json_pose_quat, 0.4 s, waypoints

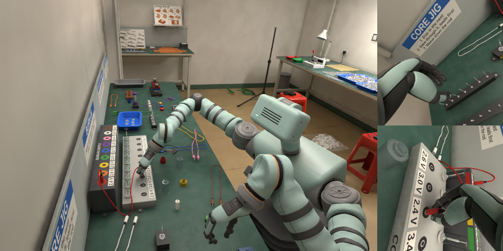R 601 -346 62, 21 -34 -92, 81 59 -3, 2, tips 11 30 104, 20 48 106, 6 41 103. L 579 195 244, 0 0 -100, -99 16 0, 21, tips 12 -22 105, 20 -56 105, 5 -56 106. Base. Camera 863 528 747, -43 -78 -45, -89 46 5
{"right": {"position": [0.601, -0.346, 0.062], "rotation": [0.176, 0.442, 0.873, -0.106], "gripper": 0.002, "thumb": [0.011, 0.030, 0.104], "index": [0.020, 0.048, 0.106], "middle": [0.006, 0.041, 0.103]}, "left": {"position": [0.579, 0.195, 0.244], "rotation": [0.000, -0.650, 0.760, 0.001], "gripper": 0.021, "thumb": [0.012, -0.022, 0.105], "index": [0.020, -0.056, 0.105], "middle": [0.005, -0.056, 0.106]}, "base": [0.000, 0.000, 0.000]}

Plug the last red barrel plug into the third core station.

{"right": {"position": [0.598, -0.350, 0.058], "rotation": [0.186, 0.455, 0.870, -0.050], "gripper": 0.000, "thumb": [0.014, 0.045, 0.099], "index": [0.018, 0.039, 0.102], "middle": [0.005, 0.037, 0.101]}, "left": {"position": [0.578, 0.195, 0.245], "rotation": [0.001, -0.650, 0.760, -0.001], "middle": [0.006, -0.056, 0.106]}, "base": [0.000, 0.000, 0.001]}
